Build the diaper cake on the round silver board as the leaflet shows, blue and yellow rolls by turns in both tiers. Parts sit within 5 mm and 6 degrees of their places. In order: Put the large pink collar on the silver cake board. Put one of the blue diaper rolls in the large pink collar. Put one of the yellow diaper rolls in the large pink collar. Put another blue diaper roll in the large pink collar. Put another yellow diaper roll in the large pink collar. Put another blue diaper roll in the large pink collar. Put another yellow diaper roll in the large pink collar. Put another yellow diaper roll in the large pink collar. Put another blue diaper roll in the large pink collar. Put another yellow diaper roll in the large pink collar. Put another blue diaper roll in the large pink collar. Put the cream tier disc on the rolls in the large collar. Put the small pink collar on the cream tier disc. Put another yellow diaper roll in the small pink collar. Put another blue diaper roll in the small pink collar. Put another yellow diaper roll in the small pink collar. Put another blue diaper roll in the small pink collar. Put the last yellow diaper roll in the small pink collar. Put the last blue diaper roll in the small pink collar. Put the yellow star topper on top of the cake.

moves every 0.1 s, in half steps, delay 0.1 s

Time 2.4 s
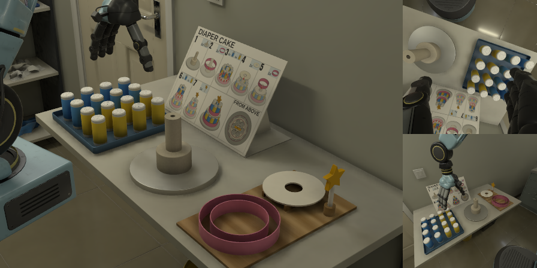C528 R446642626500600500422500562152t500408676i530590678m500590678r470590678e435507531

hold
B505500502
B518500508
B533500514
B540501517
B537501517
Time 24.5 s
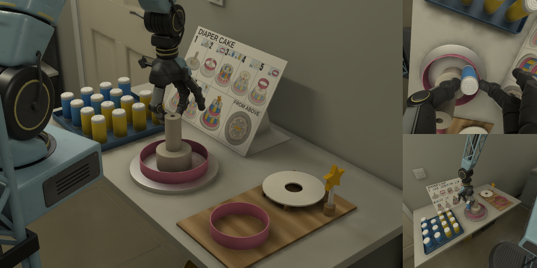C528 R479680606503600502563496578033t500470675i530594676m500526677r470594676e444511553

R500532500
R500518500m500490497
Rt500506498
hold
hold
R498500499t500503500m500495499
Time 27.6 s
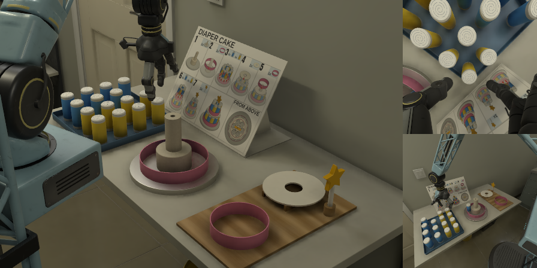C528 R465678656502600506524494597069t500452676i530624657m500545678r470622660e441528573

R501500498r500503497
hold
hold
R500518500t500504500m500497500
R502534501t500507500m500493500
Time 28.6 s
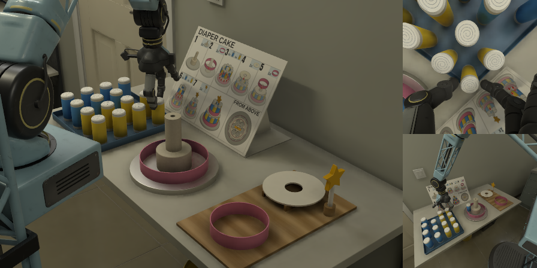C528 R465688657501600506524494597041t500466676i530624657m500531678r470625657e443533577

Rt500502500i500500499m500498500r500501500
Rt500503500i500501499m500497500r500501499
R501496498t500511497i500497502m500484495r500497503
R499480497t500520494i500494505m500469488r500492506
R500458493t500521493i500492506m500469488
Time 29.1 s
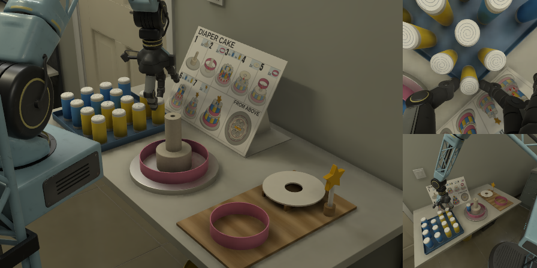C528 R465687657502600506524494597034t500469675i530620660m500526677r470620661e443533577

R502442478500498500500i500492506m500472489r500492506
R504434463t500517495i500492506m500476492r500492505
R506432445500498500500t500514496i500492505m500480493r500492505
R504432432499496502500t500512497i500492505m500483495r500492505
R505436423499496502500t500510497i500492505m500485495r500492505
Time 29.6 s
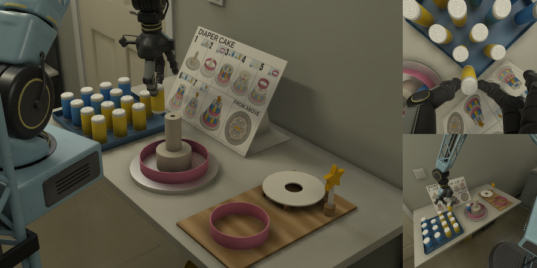C528 R466672647502600506522493597031t500470675i530609668m500525677r470609668e442522567

R508444415499496502500t500508498i500492505m500487496r500492504
R506454410t500507498i500492504m500489497r500492504
R508466406497496501500i500491504m500490497r500493504
R508480404497496501500t500507498
R507490405497496501500t500506498i500496502m500491497r500496502
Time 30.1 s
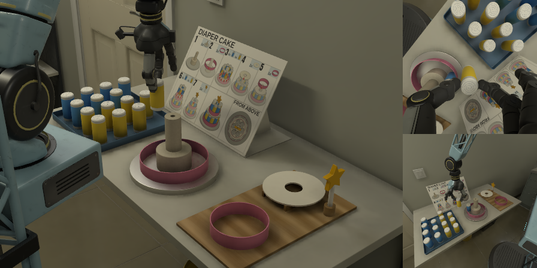C528 R467659623501600507518493598033t500470675i530597675m500526677r470598675e440506546

R506498417
R506504433499498502500m500490497
R505508449t500508498m500488496
R504508463498498499500m500487496
R500504481t500510498m500486496
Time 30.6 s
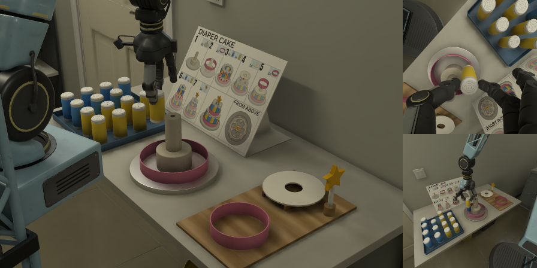C528 R469659604501600507516493598033t500469675i530594676m500526677r470594676e441499534

R499500494
hold
hold
R500504500497500501500t500507498m500489497
R500510500496500500500t500506498m500490497
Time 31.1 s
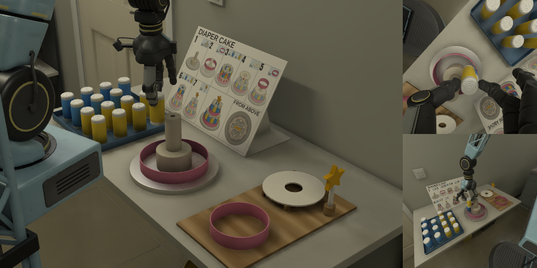C528 R468660602501600505516494599033t500470676i530594676m500526677r470594676e440499534

R500524500497500498500m500491498
R500538500t500505499
R500550500
R502552501
R501552498
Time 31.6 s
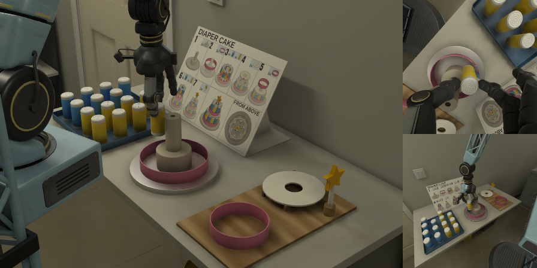C528 R469669602502600504516496599034t500469676i530594676m500526678r470594676e442503540

R501548498m500492498
R503548499
R502546501t500505499i500501500m500493498r500501500
R500538500i500502500r500502499
R500528500i500502499r500502499
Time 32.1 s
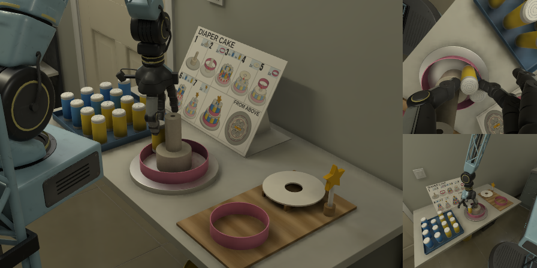C528 R469683603502600504516496599034t500469676i530595676m500527678r470595676e447510550

R500516500i500502499r500502499
Ri500502499r500502499
hold
Ri500502499r500502499
Rt500504499m500495499
R500502500t500501500i500499500m500498500r500500501
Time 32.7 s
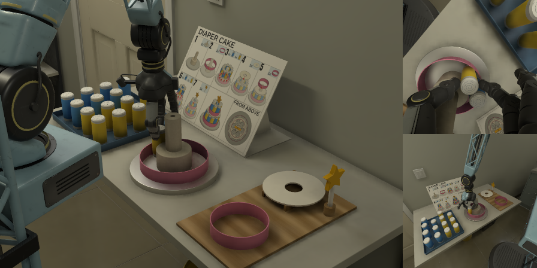C528 R469686603502600504516496599034t500469676i530598675m500527678r470598675e448513553

Rt500499500m500501500r500499501
hold
Rt500499500m500501500r500499500
Rt500499500i500501500
Rt500497500m500503500
R501498498t500493500i500509495m500508500r500509495
R501492498t500489500i500516491m500511500r500517490
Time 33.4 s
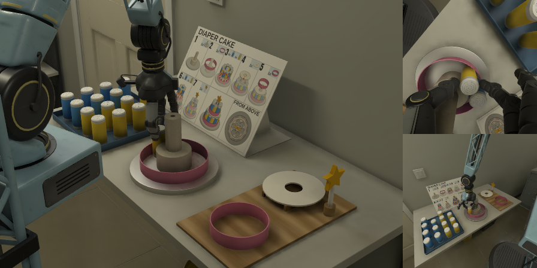C528 R469686603502600504516496599041t500466676i530599675m500530678r470597675e448513553

R500478500t500489500i500516490m500512500r500519488
R495466504t500490500i500515489m500510500r500517488
R480462513t500494500i500511491r500511492
R462464528i500509493r500508494
R441478546
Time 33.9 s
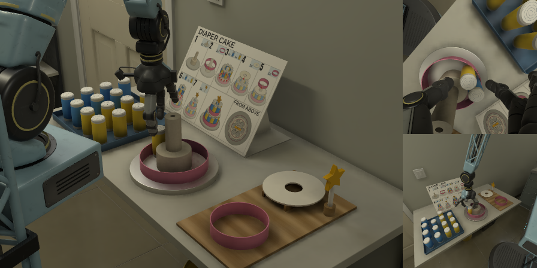C528 R466678605502600504516495599068t500453676i530621660m500544678r470622659e443508549

R426494555
R420502561500498500500
R418502560502498501500
R418502560
R417502562
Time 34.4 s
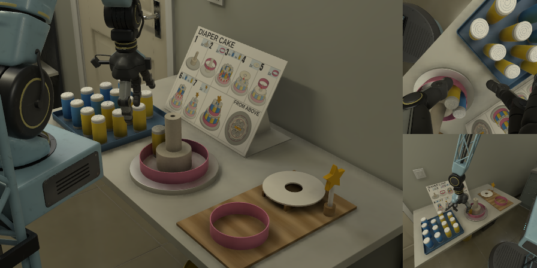C528 R448677619502600504515496599069t500453676i530624657m500545678r470624657e433510556

R417504562
R417504562502498501500
R417500562
R417500559
R418502560
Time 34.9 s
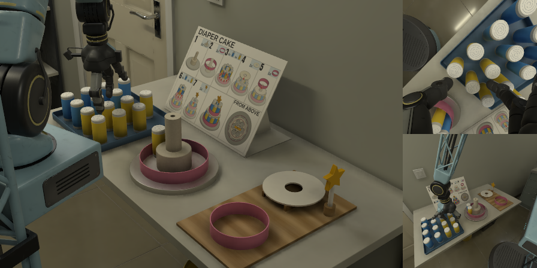C528 R423677637501600505514495599069t500453676i530624657m500545678r470624657e417516566

R422502558
R434502551
R444502541504498500500
R458500530
R470500522502500501500
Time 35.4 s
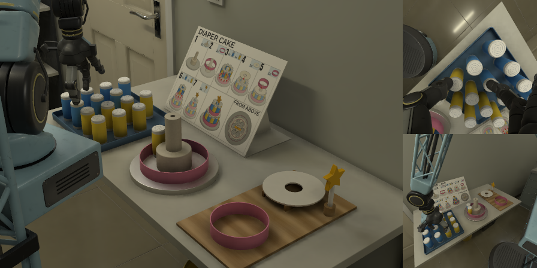C528 R406678650501600505514495599069t500453676i530624657m500545678r470624657e409521572

R484500511
R495500504
hold
hold
R501516498t500502500m500498500
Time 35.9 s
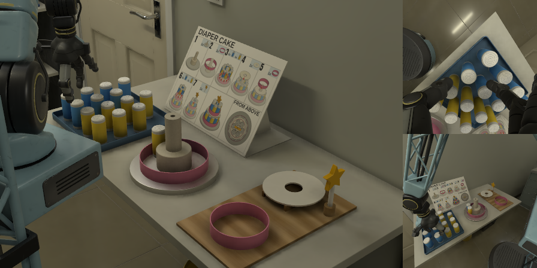C528 R402678653501600506514494599069t500453676i530624657m500545678r470624657e407522573

R501534498t500505500m500495500
R501542498t500509500m500491500
R501538498t500511500m500489500
R501528498t500512500m500488500
R500518500t500502499m500498499
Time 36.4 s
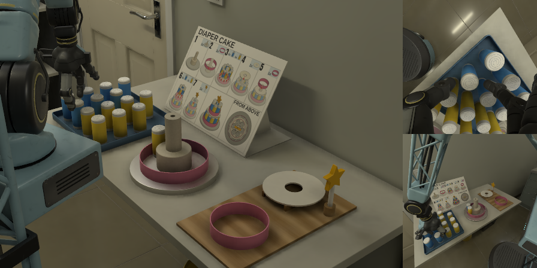C528 R402686653501600506514494599054t500460676i530624657m500537678r470624657e407527577

R500510500t500508498i500498501m500488497r500499501
Rt500502500i500500499m500498500r500500499
Rt500504500i500501499m500496500
R501494498t500506499i500501500m500492498r500500499
R500476500t500515495i500496503m500476491r500499501
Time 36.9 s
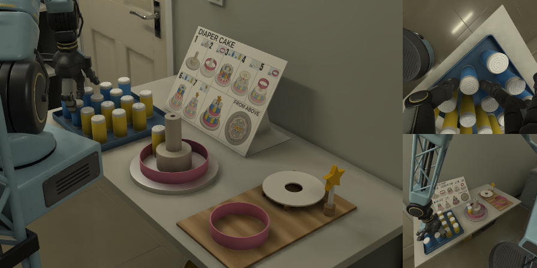C528 R402689653501600506514494599040t500467676i530624657m500530678r470621660e406528578

R500454500t500523492i500493506m500465485r500496503
R500432500t500520493i500492506m500470488r500494505
R501416498t500520493i500492506m500472489r500493505
R507410493t500518495i500492506m500476491r500495503
R518414483499498502500t500515496i500492505m500479493r500497502
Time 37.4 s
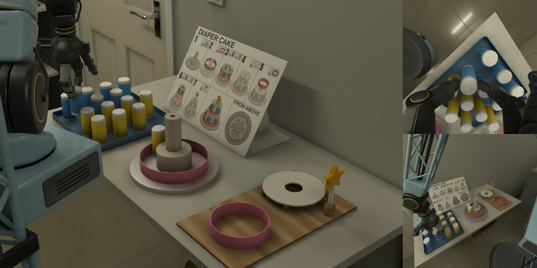C528 R402675653501600506514494599031t500470675i530616664m500524676r470612667e407520571

R540436461499492502500t500514496i500492505m500480493r500494503
R563462440498484499500t500512496i500492505m500482494r500493504
R575482429498480499500t500511497i500492505m500484495
R578494423497478501500t500510497i500492505m500485495r500494503
R580500423499478502500i500492504m500485496r500495503
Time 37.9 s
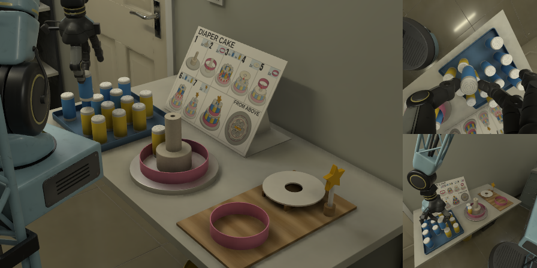C528 R414660641500600507503493600031t500470675i530604672m500525677r470604672e416508556

R581500423499478502500t500509498m500486496r500495502
R579500424498478499500r500496502
R578500423498476499500t500508498i500498501m500487496
R578500423498476499500m500488496r500497501
R579500424497478501500t500508498
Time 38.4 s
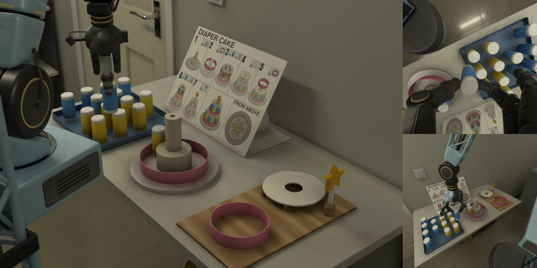C528 R436660620499600506481493598033t500469675i530596676m500526677r470597676e429501543

R578500426497478501500t500507498m500489496
R576500427500478500500
R567498433500480500500m500489497
R555500445498484499500t500508498m500487496
R543500461498488499500t500509498m500486496
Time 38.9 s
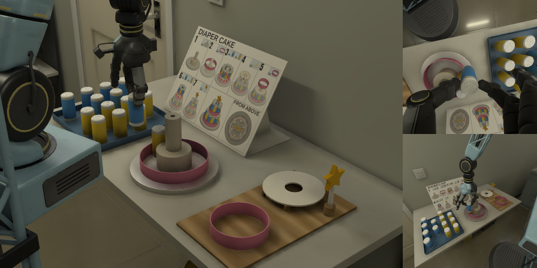C528 R458660598497600506459493591033t500469675i530595676m500526677r470594676e442497528

R528500473498492499500t500510498m500485496
R515500483
hold
Rt500509498m500487496
Rt500507498m500489497
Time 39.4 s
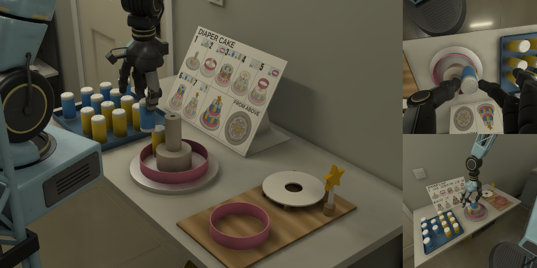C528 R463660593498600505455494589033t500470676i530595676m500526677r470594676e443496526

Rt500506498m500491497
R500504500t500505499m500492498
R502510501498500499500m500493498
R502524501m500492498
R500538500
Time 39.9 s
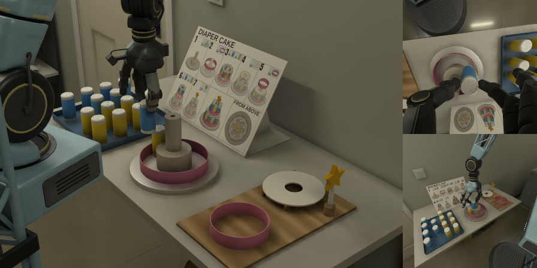C528 R463663593498600505455495589034t500469676i530595676m500526678r470594676e444498529

R501548498
R503552499
R502550501
R502548501
R502546501i500501499m500492498r500502499
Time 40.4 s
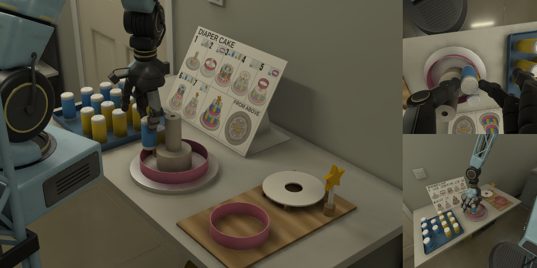C528 R463676593498600504455495589034t500469676i530595676m500527678r470594676e450505539

R500546500501500498500
R498538499
R500528500
R500516500t500505499i500502499m500493498r500502499
hold
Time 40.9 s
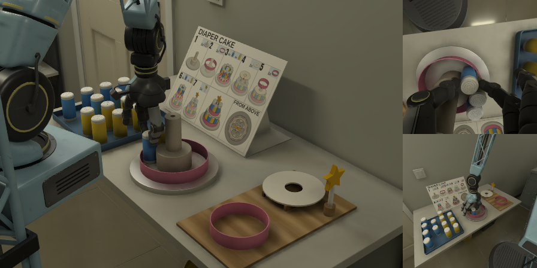C528 R463685594498600505455495589035t500469676i530596675m500527678r470596676e452510546

hold
hold
Rt500504499m500494498
R500502500t500501500m500498500
Rt500499500m500501500
hold
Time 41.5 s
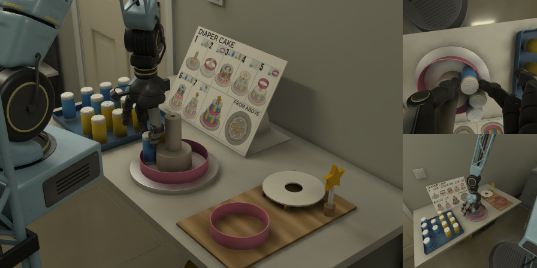C528 R463686593498600505455495589035t500469676i530597675m500527678r470597675e452510547

Rt500499500
Rt500499500m500501500
R500498500t500497500m500503500
R500492500t500493500i500509495m500508500r500509495
R500478500t500490500i500518490m500510500r500516491
R496464502500498500500t500489500i500520488m500511500r500516490
R483456513500490500500t500490500i500516489m500510500r500514490
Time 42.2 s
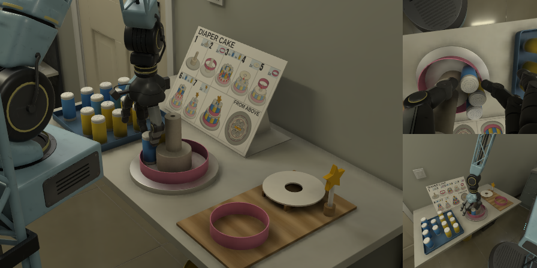C528 R463684594498600505455495589051t500462676i530606671m500536678r470605671e452509545

R468454525500482500500i500510492r500511492
R454466537499474502500i500507494
R442480544499466502500r500506496
R437490548499464502500r500504497e480504521
R436494550500464500500r500502498
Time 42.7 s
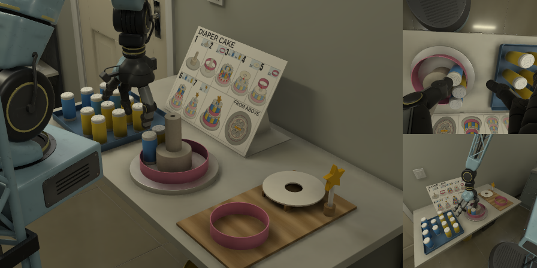C528 R452674603497600504435495576070t500452676i530624658m500545678r470623658e445505543

R435500549500464500500
R436506550501464503500
R437510548501466503500
R440512548502466501500
R440516543500466500500
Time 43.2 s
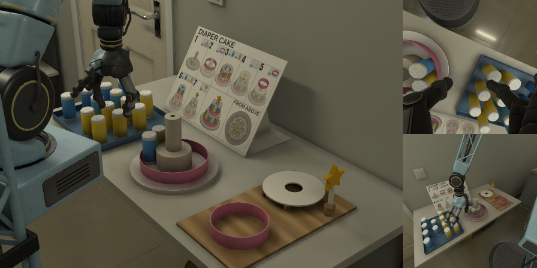C528 R436674615495600503416495553070t500452676i530624657m500545678r470624657e442508550

R447516540499470502500
R458514533501476503500
R472510523502484501500
R485506509502492501500
hold
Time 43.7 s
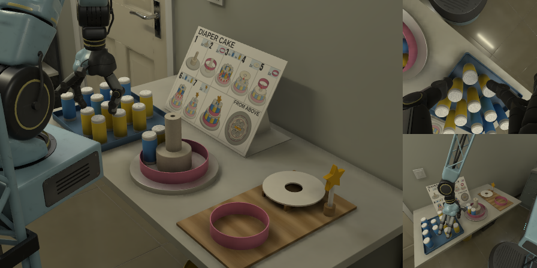C528 R423678625494600501405494530070t500452676i530624657m500545678r470624657e441515559

hold
R501498498500500500500
R500500500
R502502501t500502500m500498500
R504516500t500505500m500495500
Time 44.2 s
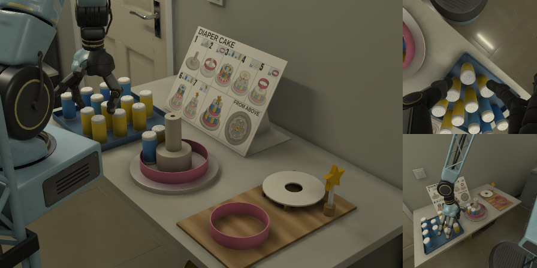C528 R423678625494600502405494529070t500452676i530624657m500545678r470624657e441515559

R504530500t500509500m500491500
R502538501t500511500m500489500
R502536501t500512500m500488500
R501528498t500508500m500494500
R501518498t500508498i500498502m500489497r500498502
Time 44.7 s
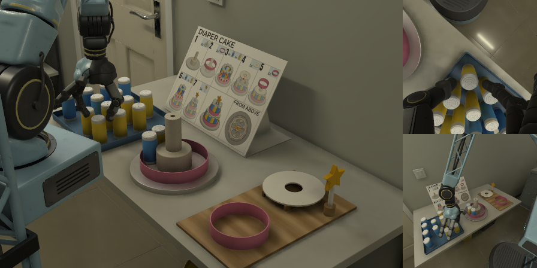C528 R423687625494600501405494529045t500464676i530624657m500532678r470624657e442520565

R500508500t500502500i500501500m500498500r500501500
Rt500501500m500499500
Rt500509498i500498502m500488497r500497503
R501496498t500517495i500494505m500475492r500494505
R501478498t500520493i500491507m500471489r500491507
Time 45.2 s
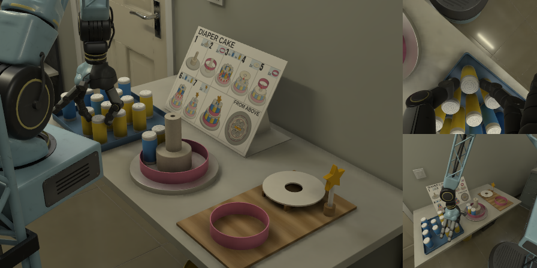C528 R423688625494600502405494529038t500468676i530624658m500529678r470623658e442521566

R505458496t500517495i500492507m500475491r500492507
R516442482500502500500i500492506m500478492r500492506
R530434467500506500500t500513496i500492505m500481494r500492505
R543430454500508500500t500511497i500492505m500484495r500492505
R554432444500508500500t500509498i500492505m500486496r500492505
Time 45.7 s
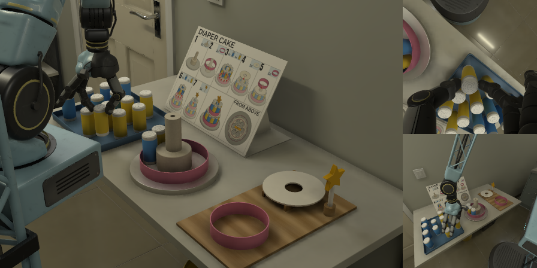C528 R427676621494600502405494531032t500471675i530611668m500526677r470611668e443512555

R559440438499508502500t500508498i500492505m500488496r500492505
R563448433499508502500t500507498i500493504m500489497r500493504
R566460430497508501500m500490497
R568470427497508501500t500507498i500497501r500497501
R568480427499508502500i500497501m500490497r500498501
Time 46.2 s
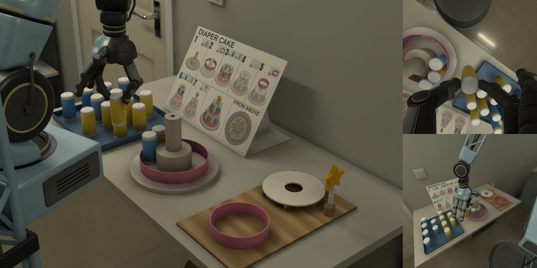C528 R443661604495600503408494538033t500470675i530600674m500527677r470600674e446500532

R568490427500508500500t500506498i500497501r500497501
R562500435498506499500i500496501r500497501
R551504447498506499500t500507498i500497501
R537506462t500508498m500489497r500498501
R527506472498504499500m500488497
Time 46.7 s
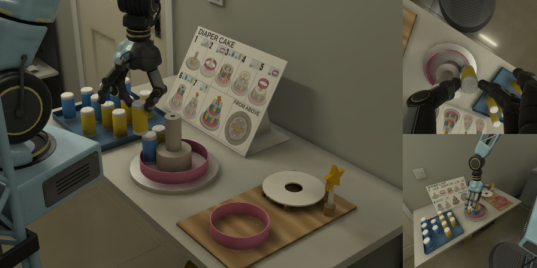C528 R460659586494600503410493544034t500470675i530595676m500527677r470596676e449496518

R514504485
hold
hold
R498500499
R500500500
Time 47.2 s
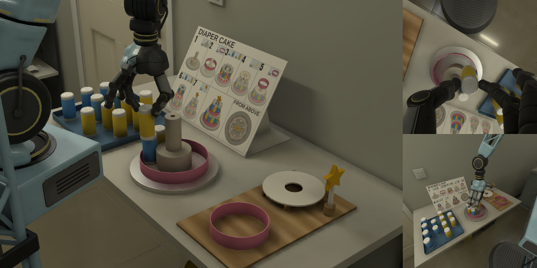C528 R464660582495600503411494545034t500470675i530594676m500527678r470594677e450495517

R502504501t500507498m500489497
R503510502498500499500
R503524502
R502538501
R500548500
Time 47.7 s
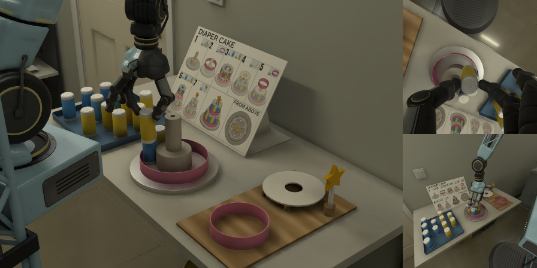C528 R464665582495600502411495546034t500470675i530594676m500527678r470594677e453498521

R498552499
R500550500
R502548501
R502546501
R502546501
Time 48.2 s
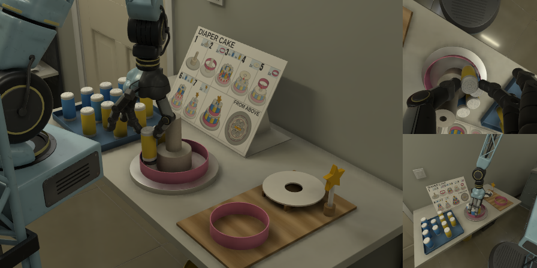C528 R464678583495600502411495546034t500470675i530594676m500527678r470594677e458504530

R499538502
R500530500
R498516499
hold
hold
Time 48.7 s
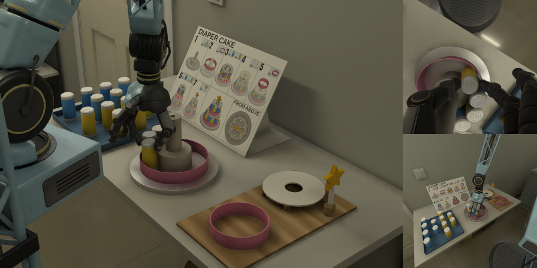C528 R464685583495600502411494546034t500470675i530594676m500527678r470594677e461509538

hold
Rt500503499m500495498
R500502500t500499500m500499500
Rm500501500
hold
Rt500499500m500501500
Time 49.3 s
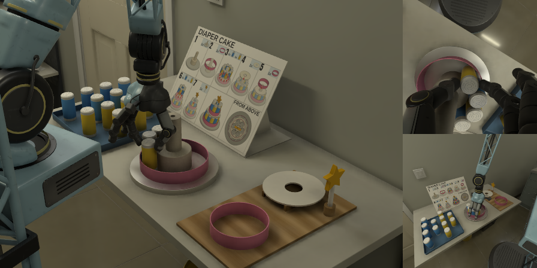C528 R464686583495600502411495546038t500468675i530594676m500529678r470594677e461509539

Rm500501500
R500498500t500495500i500502499m500505500r500502499
R500492500t500490500i500515492m500510500r500516491
R500478500t500488500i500520489m500512500r500520488
R500462500t500488500i500517490m500512500r500519488
R499444502i500514490r500514490
R497430505i500511491r500510492
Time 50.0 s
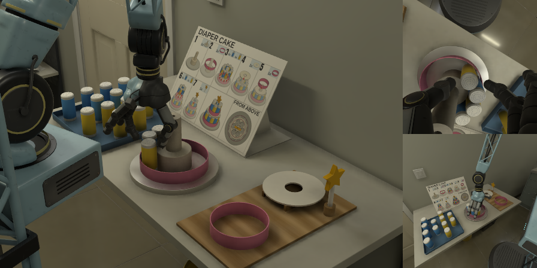C528 R464681583495600502411495546061t500457676i530612667m500541678r470612666e460507535

R491422515i500509493r500508494
R481420531
R466438554499496502500
R455464573499492502500e476500520
R449494586499490502500
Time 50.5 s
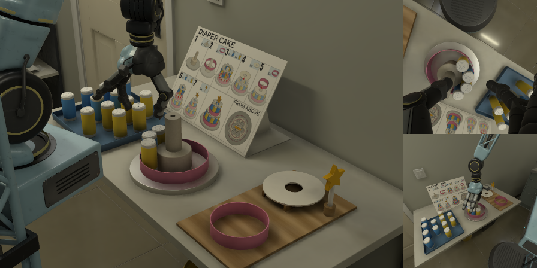C528 R459660592495600502410495544069t500452676i530624657m500545678r470625657e449498525

R445512589499490502500
R447522590500490500500
R448526588502488501500
R445526589502488501500
R445526589503490499500i500501499
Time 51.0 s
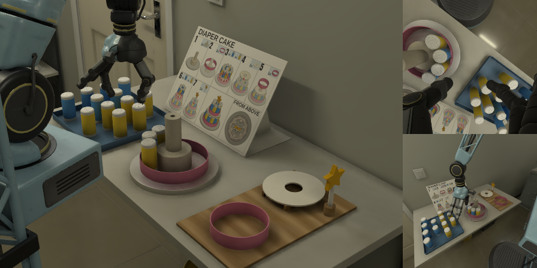C528 R444664616494600501406494534069t500452676i530624657m500545678r470624657e449507544

R444526587503490499500
R444526587502488501500
R446526587502490501500
R448526588503490499500
R446524587503488499500
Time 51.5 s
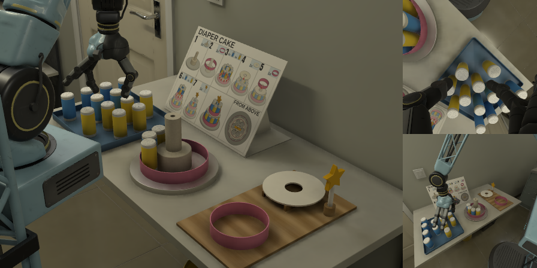C528 R431671638494600500404494526070t500452676i530625657m500545678r470624657e447518560

R447524582503490499500
R455522573502492501500
R461518563502492501500
R472512546503494499500
R481508531503496499500
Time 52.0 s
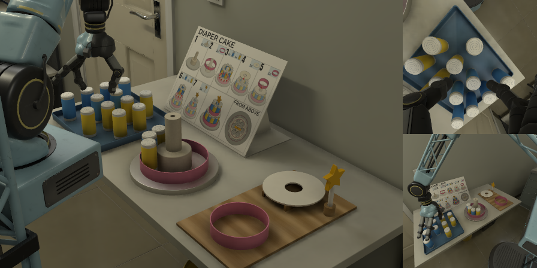C528 R418677659494600500402494517070t500452676i530625656m500545678r470624657e442531576

R489504514
hold
R500498500
hold
hold
